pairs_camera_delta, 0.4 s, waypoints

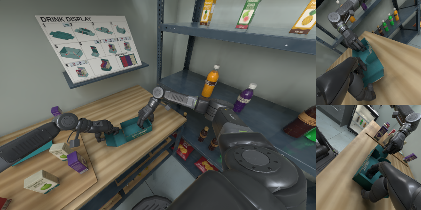R -70 125 667, -2 76 65, -82 36 -45, 44, tips 15 17 124, 24 77 126, 6 76 126, -10 40 66, -22 39 59. L -261 179 576, 4 73 69, -86 38 -35, 25, tips 16 -19 106, 16 -75 107, 6 -43 75, -10 -40 66, -21 -39 59. Base. Head -34 40. Camera 549, 2 -75 -66

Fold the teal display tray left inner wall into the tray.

R: position x=+1 y=+5 z=+5 rotation rx=+0.4 ry=+0.5 rz=-0.6 grip=+1 thumb thumb_x=+0 thumb_y=+0 thumb_z=+0 index index_x=+0 index_y=+0 index_z=-1 middle middle_x=+0 middle_y=+3 middle_z=+1 ring ring_x=+0 ring_y=+0 ring_z=+0 little little_x=+0 little_y=+0 little_z=+0 | L: position x=-12 y=+13 z=+2 rotation rx=+0.0 ry=+0.1 rz=+0.0 grip=-1 thumb thumb_x=+0 thumb_y=-1 thumb_z=+0 index index_x=+0 index_y=+0 index_z=+0 middle middle_x=+0 middle_y=+0 middle_z=+1 ring ring_x=+0 ring_y=+0 ring_z=+0 little little_x=+0 little_y=+0 little_z=+1 | base forward=+0 left=+0 turn_left=+0.0
